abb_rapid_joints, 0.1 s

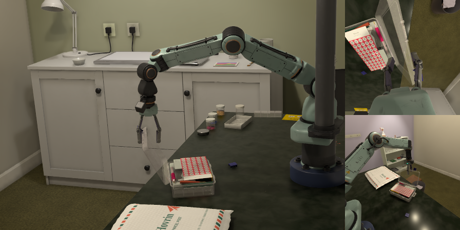R joints -36 54 -24 61 -40 59 -63, 445 245 157, 3 2 -100, 85 52 4, 43. Camera -415 1634 701, 47 -84 -28, -88 -47 -6
MoveAbsJ [-36.2,54.3,-23.6,60.7,-39.9,58.7,-63.1], vmax, fine, tool0;
g_MoveTo 42.8;

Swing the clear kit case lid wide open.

MoveAbsJ [-32.7,61.7,-18.7,50.0,-38.5,62.3,-62.0], vmax, fine, tool0;
g_MoveTo 54.0;
